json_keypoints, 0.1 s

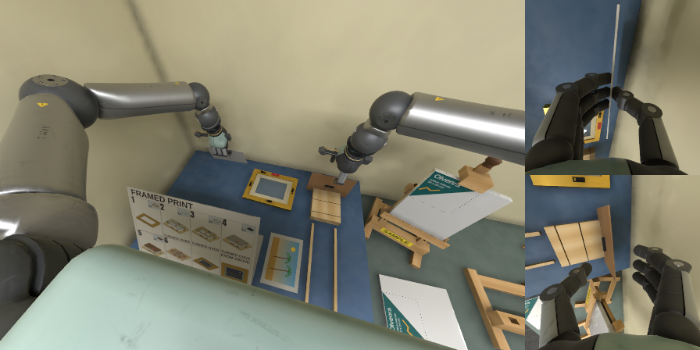R 592 -145 208, 34 0 -94, 94 0 34, 62, tips 0 -41 145, 23 39 147, 0 39 147, -23 39 147. L 650 334 137, 28 0 -96, 96 5 28, 0, tips 0 6 143, 23 -9 143, 0 -9 144, -23 -9 143. Base. Head 15 52. Camera 129 20 707, 59 16 -79, 25 -97 0
{"right": {"points": [551.1, -144.2, 321.1, 553.3, -144.6, 194.4, 630.1, -144.7, 222.0], "thumb": [0.0, -40.6, 145.1], "index": [23.0, 38.8, 146.8], "middle": [0.0, 38.7, 146.6], "ring": [-23.0, 38.7, 146.6]}, "left": {"points": [616.6, 334.1, 252.2, 659.4, 334.5, 139.6, 640.2, 333.6, 134.1], "thumb": [0.0, 5.7, 143.3], "index": [23.0, -8.5, 143.1], "middle": [0.0, -9.0, 143.6], "ring": [-23.0, -8.6, 143.2]}, "base": [0.0, 0.0, 0.000], "head": [0.257, 0.910]}

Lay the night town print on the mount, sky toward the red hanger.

{"right": {"points": [551.1, -144.3, 321.1, 553.3, -144.6, 194.3, 630.2, -144.7, 222.0], "thumb": [0.0, -40.3, 145.3], "index": [23.0, 38.5, 147.0], "middle": [0.0, 38.4, 146.7], "ring": [-23.0, 38.3, 146.7]}, "left": {"points": [604.3, 312.3, 272.6, 643.4, 313.0, 158.7, 624.4, 308.7, 153.9], "thumb": [0.0, -10.7, 134.2], "index": [23.0, 3.2, 137.5], "middle": [0.0, -2.8, 141.1], "ring": [-23.0, 2.9, 137.6]}, "head": [0.255, 0.909]}
